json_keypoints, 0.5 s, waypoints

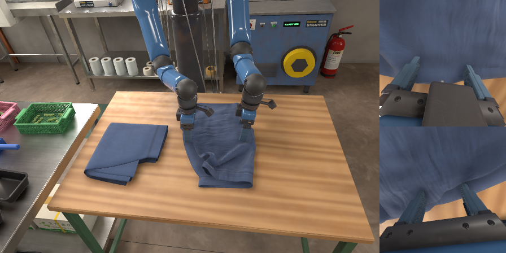R 554 -114 17, -4 -3 -100, 96 -27 -3, 70. L 602 102 27, -4 -14 -99, -96 28 0, 90. Base. Camera 1372 -186 786, -74 7 -67, 16 98 -8
{"right": {"points": [558.2, -109.8, 136.8, 510.7, -101.5, 18.1, 596.9, -126.2, 15.7]}, "left": {"points": [606.8, 118.2, 145.5, 549.4, 117.3, 26.7, 654.6, 86.3, 26.7]}, "base": [0.0, 0.0, 0.000]}

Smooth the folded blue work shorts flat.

{"right": {"points": [558.2, -109.9, 135.0, 516.0, -103.1, 16.1, 591.7, -124.8, 14.2]}, "left": {"points": [607.2, 118.5, 145.0, 549.7, 117.3, 26.3, 654.9, 86.3, 26.3]}, "base": [-0.4, -0.4, 0.000]}
